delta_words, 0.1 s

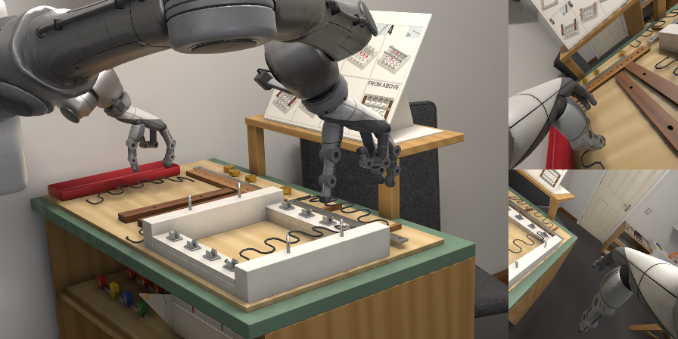R 129 356 1188, 0 100 0, 81 0 58, 104, tips 9 -10 133, 26 112 135, 7 113 135, -11 43 72. L -263 495 1904, 0 100 -1, -82 0 -58, 64, tips 12 -11 134, 26 -91 136, 7 -91 135, -11 -44 71. Base. Camera 592, -1 26 96, 100 5 0

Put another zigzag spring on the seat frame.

R right 0t500500500r500500501 L left 28 down 14 away 41 tipaway 0 open 1t500500500i500500500m500500500r500500500 B500500500
